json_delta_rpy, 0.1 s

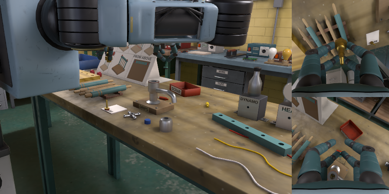R 539 -14 1044, 55 37 -75, 56 -83 -1, 19, tips 18 -18 131, 19 18 131, -19 9 132, -19 -8 131. L 402 204 1026, 0 0 -100, -36 -93 0, 21, tips 19 19 131, 19 -18 130, -19 -6 127, -19 6 127. Base. Camera -170 -652 1174, 65 69 -30, 73 -68 1

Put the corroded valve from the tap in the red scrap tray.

{"right": {"position": {"x": 26.6, "y": 6.3, "z": -1.7}, "rotation": {"roll": 0.0, "pitch": -0.2, "yaw": -0.6}, "grip": 0.18}, "left": {"grip": 0.05}}
